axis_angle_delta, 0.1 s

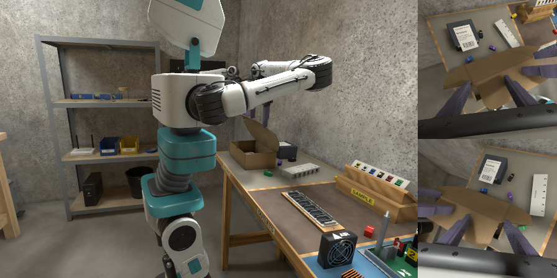R 434 63 243, 27 31 -91, 9 -95 -30, 85. L 461 214 244, 16 -38 -91, -41 -86 29, 85. Base. Camera -199 -785 422, 39 88 -26, 92 -40 2

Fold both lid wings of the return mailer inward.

right position: -0.1 0.3 -0.5; rotation: -0.95 -0.26 0.17 5.8
left position: -0.2 -0.2 -0.6; rotation: 0.84 -0.51 -0.18 5.6; gripper: 8.5
base: 0.0 0.0 0.0
